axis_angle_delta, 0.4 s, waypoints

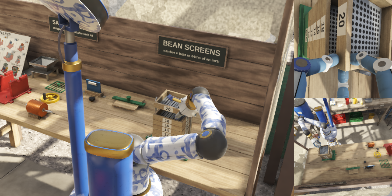R 435 -133 1046, 63 32 -71, 72 -59 37, 14, tips 0 -15 144, 13 7 144, -13 7 144. Base. Camera -954 -301 1859, 86 21 -47, 25 -97 3

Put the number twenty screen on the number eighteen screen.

position: -0.1 0.0 -0.3; rotation: -0.60 0.46 -0.66 0.6; gripper: 0.1; thumb: 0.0 1.2 -0.6; index: -2.1 -1.0 -1.5; middle: 1.7 -0.9 -1.1
base: 0.0 0.0 0.0
